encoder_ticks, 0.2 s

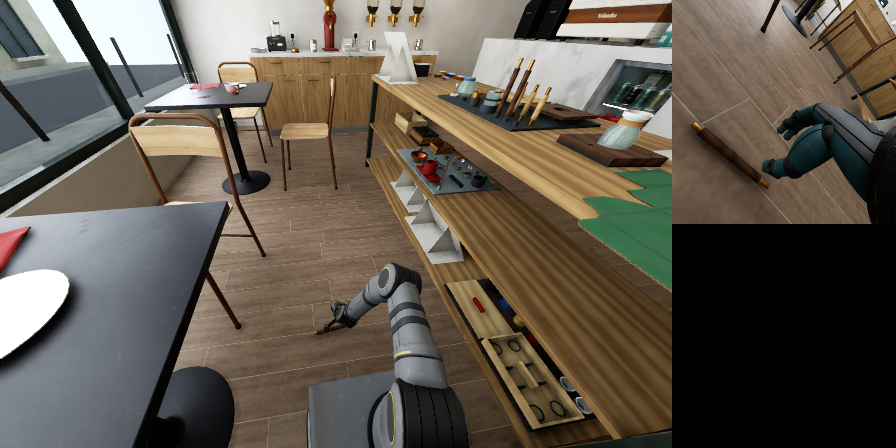R joints 16 88 23 91 12 -33 -40, 494 74 139, 0 0 -100, 99 12 0, 41, tips 13 12 104, 20 66 105, 5 67 105. Torso joints 109. Base. Head -9 41. Camera 23 146 1089, 74 -11 -66, -15 -99 0
2225,3044,2311,3081,2183,1670,1587,41,13,12,104,20,66,105,5,67,105,109,0,0,2048,1950,2518

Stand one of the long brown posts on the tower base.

2224,3048,2311,3076,2182,1671,1588,42,13,12,104,20,66,105,5,67,105,84,0,0,2048,1951,2518
